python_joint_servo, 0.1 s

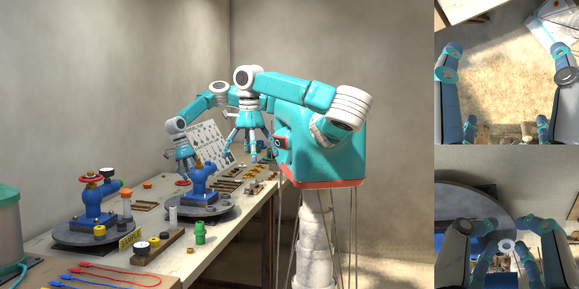R joints 93 48 -102 83 -56 70 27, 469 -183 120, -27 17 -95, -94 -27 22, 33, tips 0 -23 123, 23 0 123, 0 23 123, -24 0 123. L joints 53 104 -25 124 -62 102 -46, 305 402 328, 0 0 -100, 0 -100 0, 126, tips 0 73 123, 73 0 123, 0 -73 123, -73 0 123. Torso joints 450. Base. Camera 481 1699 605, -6 -98 -19, -100 7 -2
right.servo_j([1.631, 0.837, -1.777, 1.453, -0.976, 1.226, 0.479])
right.gripper.move(0.033)
right.move_thumb(0.000, -0.023, 0.123)
right.move_index(0.023, 0.000, 0.123)
right.move_middle(0.000, 0.023, 0.123)
right.move_ring(-0.024, 0.000, 0.123)
left.servo_j([0.932, 1.808, -0.436, 2.163, -1.091, 1.783, -0.808])
left.gripper.move(0.126)
left.move_thumb(0.000, 0.073, 0.123)
left.move_index(0.073, 0.000, 0.123)
left.move_middle(0.000, -0.073, 0.123)
left.move_ring(-0.073, 0.000, 0.123)
torso.move(0.450)
base.move(0.000, 0.000, 0.000)

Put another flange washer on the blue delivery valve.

right.servo_j([1.636, 0.664, -1.763, 1.265, -0.914, 1.261, 0.496])
right.gripper.move(0.032)
right.move_middle(0.000, 0.022, 0.123)
right.move_ring(-0.022, 0.000, 0.122)
left.servo_j([0.927, 1.810, -0.438, 2.165, -1.092, 1.777, -0.809])
torso.move(0.452)
